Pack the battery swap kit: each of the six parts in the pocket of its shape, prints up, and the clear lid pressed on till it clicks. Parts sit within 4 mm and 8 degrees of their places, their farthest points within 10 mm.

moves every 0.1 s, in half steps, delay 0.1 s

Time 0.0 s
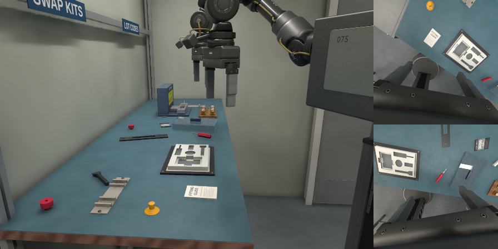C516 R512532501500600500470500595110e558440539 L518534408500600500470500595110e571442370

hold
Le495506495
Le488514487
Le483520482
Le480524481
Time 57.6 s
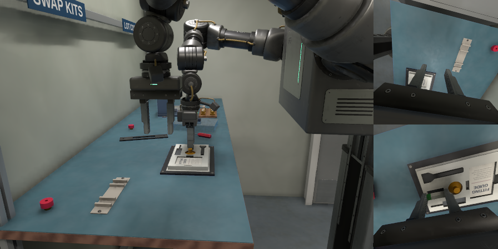C516 R501584465500600500491500400041e508488519 L481550395500600500401500511045e491461338

R500508500
hold
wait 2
R502500499500502500506
hold
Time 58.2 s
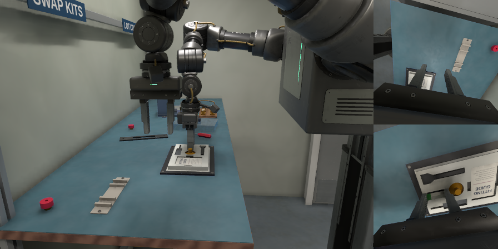C516 R501585465500600500491500400041e507488519 L481550395500600500401500511045e491461338

hold
hold
hold
hold
R500488500
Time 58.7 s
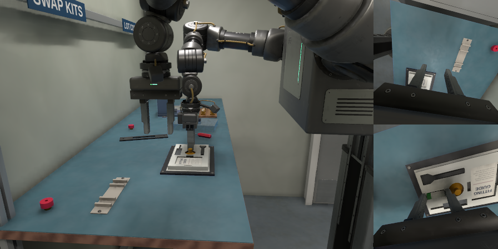C516 R501585464500600500490500401047e507489519 L481550395500600500401500511045e491461338

R500476500
R501460502
R502454508500502500500
R508460523500506500500
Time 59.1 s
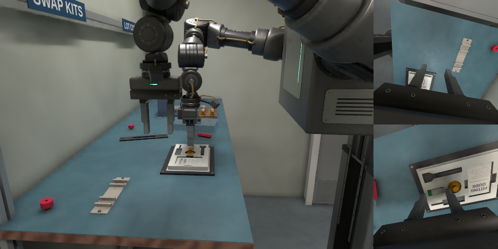C516 R501579465500600500490500401047e509484520 L481550395500600500401500511045e491461338

R513474540500512500507
R522490566501520498500
R530500587499528498500e542494578
R537510604500532500500e554506597
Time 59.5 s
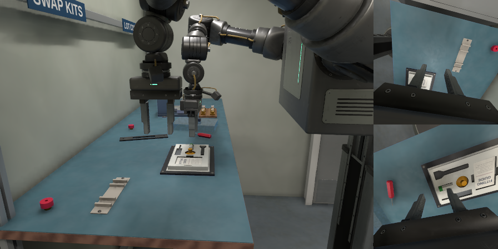C516 R505575476500600500477500403054e514481531 L481550395500600500401500511045e491461338

R539516612500536500500e564514605
R539522612500536500500e571518601
R535524603500532500500e573520590
R529522583502526499500
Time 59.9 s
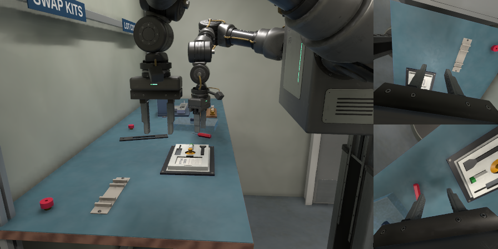C516 R512579498500600499455499410054e528484550 L481550395500600500401500511045e491461338

R521520561502520499500
R512516536502512499500
R507510519500506500500
R502506508
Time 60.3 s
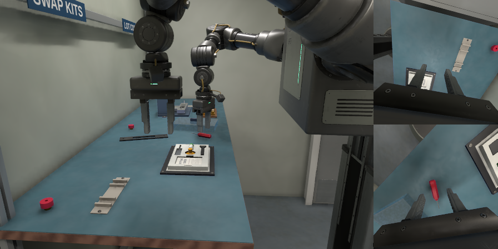C516 R515582506500600500447500415054e534488558 L481550395500600500401500511045e491461337

hold
hold
hold
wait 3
R500510500500500500476
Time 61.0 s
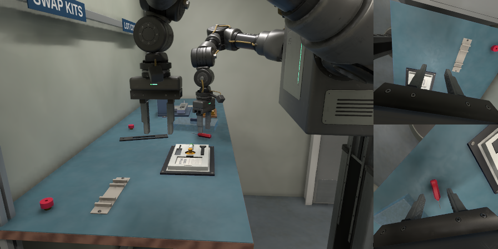C516 R515583507500600500447500415054e535488558 L481550395500600500401500511045e491461338

R499520498
R501528498
R500526500
R500520500
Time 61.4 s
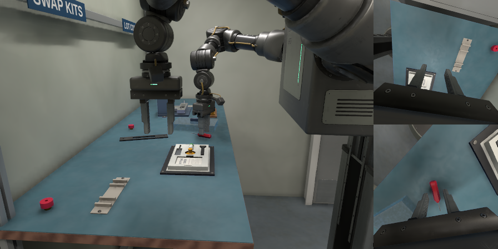C516 R515587506500600500447500415030e534491558 L481550395500600500401500511045e491461338

R500512500
hold
R500502500
hold
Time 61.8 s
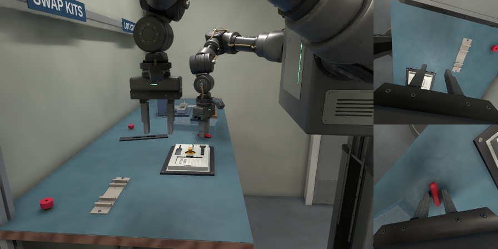C516 R515589507500600500447500415030e533493558 L481550395500600500401500511045e491461338

R500500500500500500483
hold
hold
hold
hold
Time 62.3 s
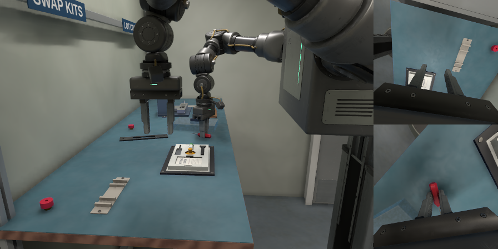C516 R515589507500600500447500415017e533493558 L481550395500600500401500511045e491461338

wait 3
R499486496500502500500
R498468492500504500500
R490448478500512500500
R484442463500522500500
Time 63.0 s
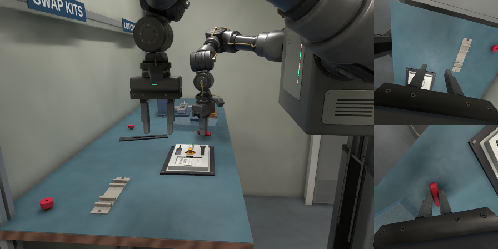C516 R514584505500600500444500417017e533489557 L481550395500600500401500511045e491461338

R470448438500538500500e456454446
R459464420501550498500
R450482402499560498500
R445494391500566500500
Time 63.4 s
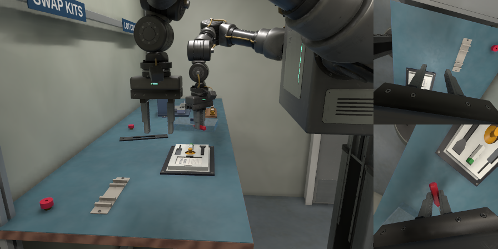C516 R507576490501600500421501439017e522482543 L481550395500600500401500511045e491461338

R444500387500570500500
R446502386500570500500e438502388
R449504392498568501500e450504393
R454508403501560502500e460492401
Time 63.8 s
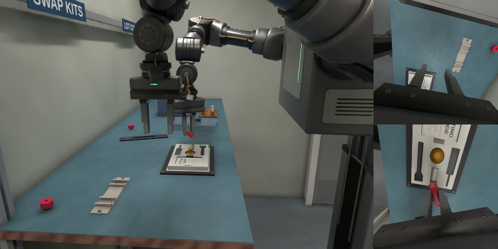C516 R496576468501600500402501481017e510483522 L481550395500600500401500511045e491461338

R462514423501548502500e471498419
R472518443501536502500e480506441
R483518467498522501500
R491518484498512501500
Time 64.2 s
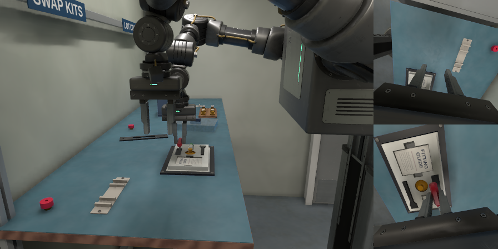C516 R491579456500600500400500507017e505484509 L481550395500600500401500511045e491461338

R496514495
R499510498
hold
hold
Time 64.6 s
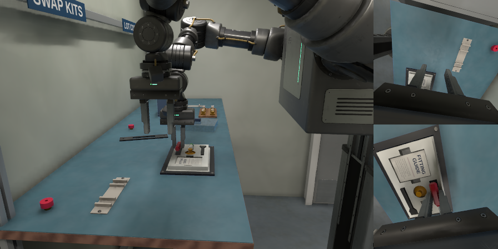C516 R490582455500600500400500509017e505486508 L481550395500600500401500511045e491461338

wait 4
R500500500
hold
hold
R501502502
R501506502
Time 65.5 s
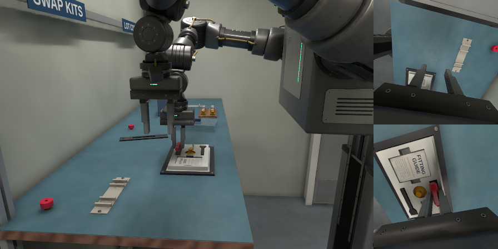C516 R490582455500600500400500509017e505486508 L481550395500600500401500511045e491461338

R500512500
R500516500
R500514500
R500510500
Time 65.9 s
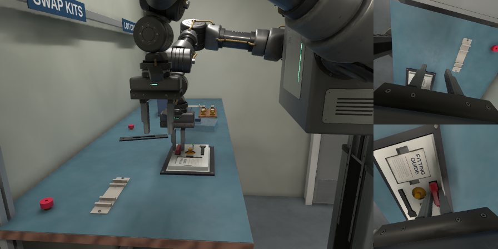C516 R490585455500600500400500509017e504488508 L481550395500600500401500511045e491461338

hold
hold
hold
R500500500500502500510
R500500500500502500506
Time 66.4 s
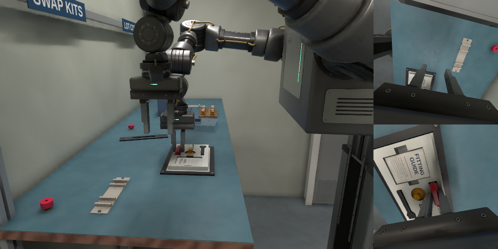C516 R490585455500600500400500509017e504489508 L481550395500600500401500511045e491461338

hold
hold
hold
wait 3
R500484500
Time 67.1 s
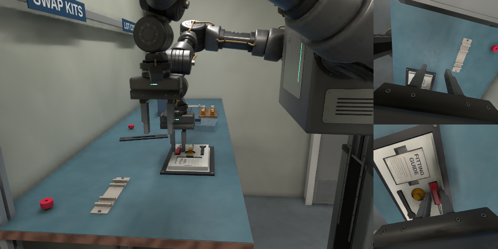C516 R490585455500600500400500510023e504489508 L481550395500600500401500511045e491461338

R501466502
R503446512500506500500
R507438525500514500500
R510444551500528500500e525456551
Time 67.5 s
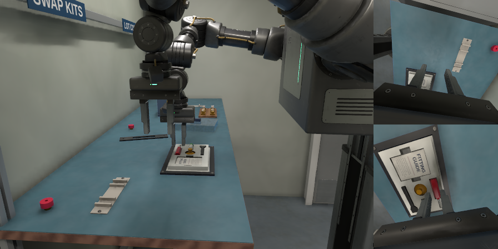C516 R490576457500600500401500514023e506483511 L481550395500600500401500511045e491461338

R515462579500542500527
R520482609500558500500
R525496628500570500500e555484607
R529502643500580500500e569484614
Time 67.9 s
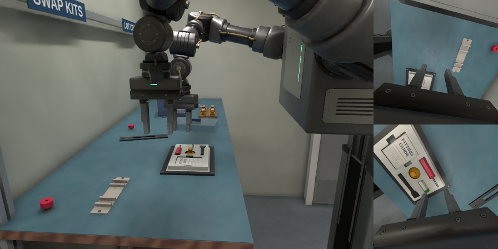C516 R494571476500600500412500548050e514478529 L481550395500600500401500511045e491461338

R531504649499582498500e580492617
R531506649499582498500
R529508650502582499500
R529508652502584499500
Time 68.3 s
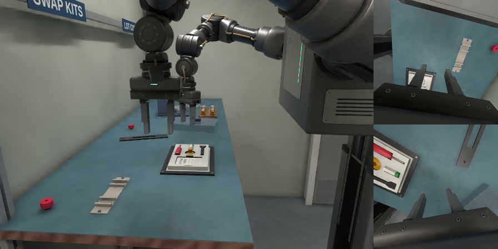C516 R499573506500600500452500587050e531479552 L481550395500600500401500511045e491461337

R531508649502582499500e602520590
R528508640500578500500e597518575
R526508626500570500500e584516556
R519506600500556500500
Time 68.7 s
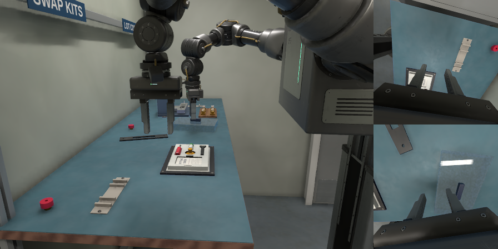C516 R505574534500600499503501600050e550483568 L481550395500600500401500511045e491461338

R514506573502540499500
R508504543502524499500
R504504524502514499500
hold
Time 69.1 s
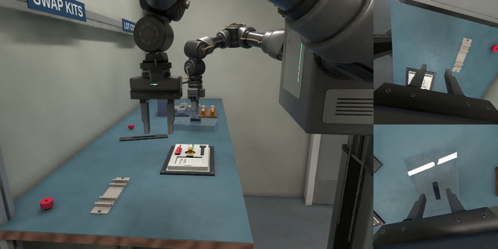C516 R507575544500600500523500597050e557485572 L481550395500600500401500511045e491461338

hold
hold
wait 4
R502510499500500500476
R501524498
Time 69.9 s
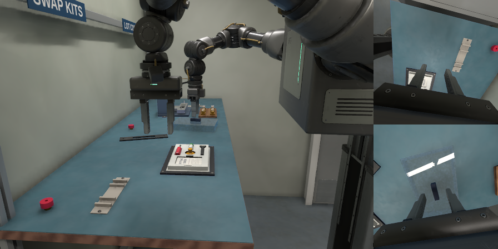C516 R507575545500600500524500597050e557485572 L481550395500600500401500511045e491461338

R501532498
R501530498
R499524498
R499514498
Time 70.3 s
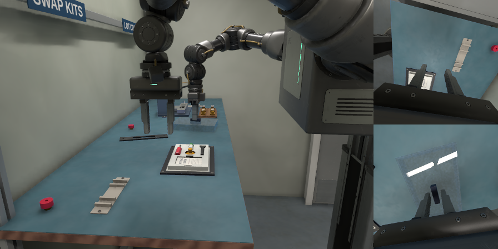C516 R507581544500600500524500597026e555488572 L481550395500600500401500511045e491461338

R500508500
hold
hold
R500500500
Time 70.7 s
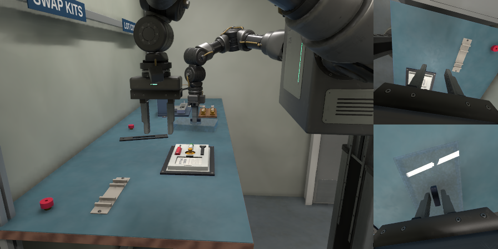C516 R507582544500600500524500597026e555489572 L481550395500600500401500511045e491461338

R500500500500500500483
hold
hold
hold
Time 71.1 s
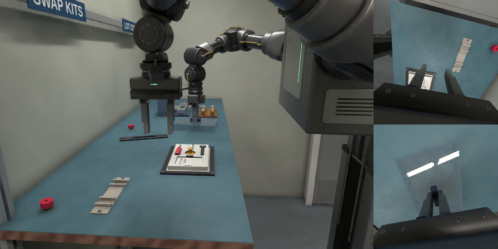C516 R507582544500600500524500597013e555489572 L481550395500600500401500511045e491461338

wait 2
R501486496500498500500
R499470490500494500500
R499448473500486500500
R497438451500476500500e483460484
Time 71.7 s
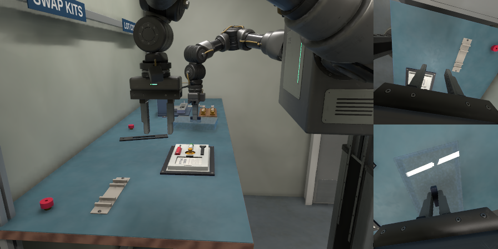C516 R507577542500600500520500598013e555486571 L481550395500600500401500511045e491461338

R493444421500460500500e463456471
R490462395500446500500e440460456
R490482372500434500500
R488492358499428498500
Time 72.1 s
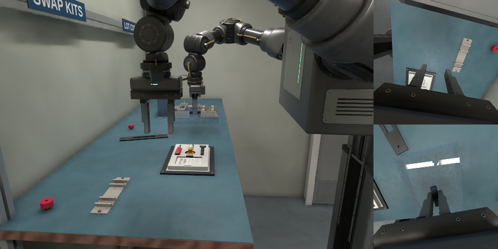C516 R505569523500600501487499599013e545479564 L481550395500600500401500511045e491461338

R488500352499424498500
R488500350498422501500e400482401
R488500350498422501500
R488500350500422500500
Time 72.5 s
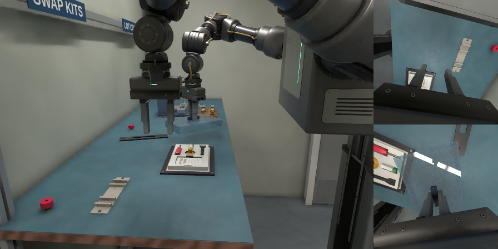C516 R503569494500600500439500579013e526475545 L481550395500600500401500511045e491461338

R490502349500422500500
R489506354500424500500e429496370
R489508362498430501500e443500377
R490512374498436501500e455504382
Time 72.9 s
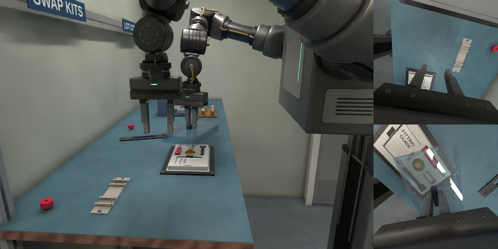C516 R501570466500600501408500539013e511475520 L481550395500600500401500511045e491461338

R493514400498448501500e468508405
R495516429500462500500
R497516457500478500500
R498514478498488501500
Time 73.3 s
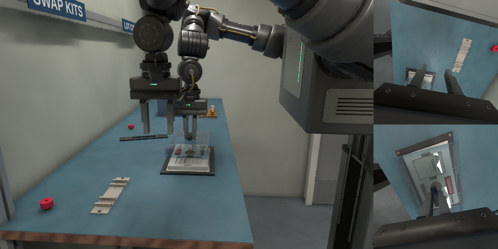C516 R500573450500600501401500511013e506477504 L481550395500600500401500511045e491461338

R498510492
R499506498
R500504500
hold
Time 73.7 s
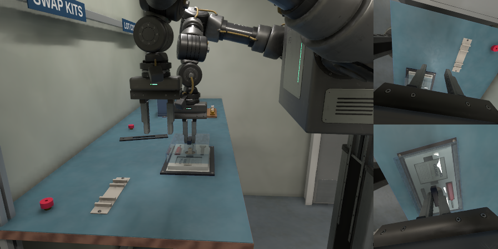C516 R500575449500600500400500509013e505478503 L481550395500600500401500511045e491461338

hold
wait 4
R501502502
R502504501
R502512501500498500500
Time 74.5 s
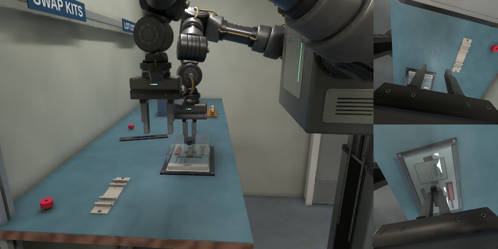C516 R500575449500600500400500509013e505479503 L481550395500600500401500511045e491461338

R500518500
R500522500
R500520500
R501520502
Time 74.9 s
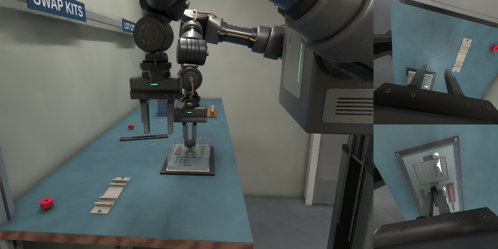C516 R500579449500600499400500508013e504482503 L481550395500600500401500511045e491461338

R501520502502500499500
R501518502
R501520502
R501524502
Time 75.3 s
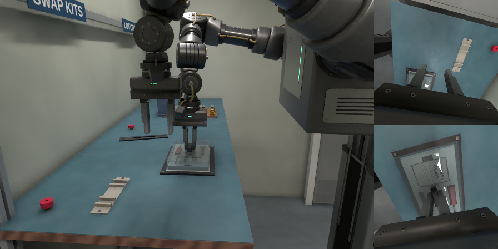C516 R500581448500600500400500508013e504483502 L481549395500600500401500511045e491461338

R501526502
hold
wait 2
R501520504
R501512504
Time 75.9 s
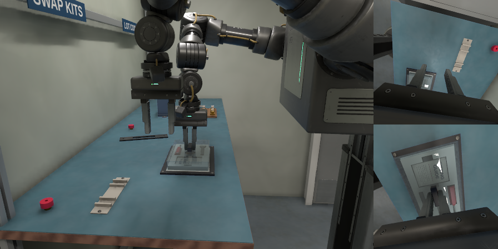C516 R500581448500600500400500509013e504483502 L482550395500600500401500511045e490461338

R501506504
R501498504
R501496502
R501494502
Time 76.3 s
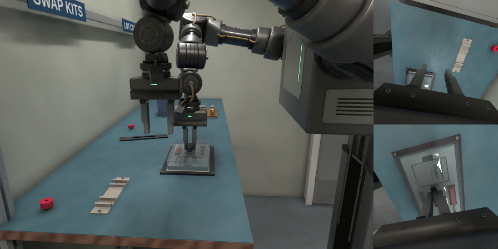C516 R500581448500600500400500509013e504483503 L481550395500600500401500511045e491461338

hold
hold
hold
hold
hold
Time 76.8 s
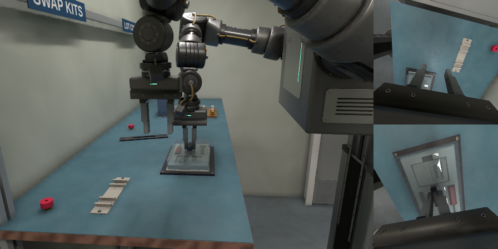C516 R500580448500600499400500509013e504483503 L481550395500600500401500511045e491461338

R501500502
R501504502
hold
R501502502500500500510
R501500502500500500509
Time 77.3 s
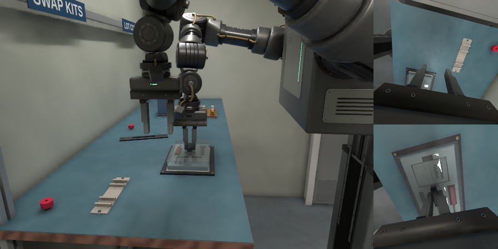C516 R500581448500600500400500509013e504483503 L481550395500600500401500511045e491461338

hold
hold
R500498500500500500527
R502490499
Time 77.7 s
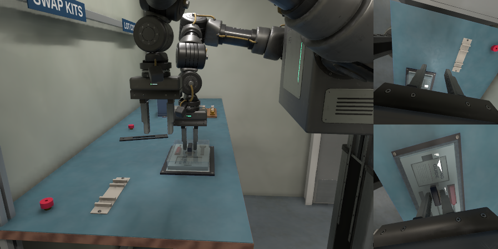C516 R500581449500600500400500509022e504483503 L481550395500600500401500511045e491461338

R502478499
R500458500e509464504
R500440500e515448502
R500424500
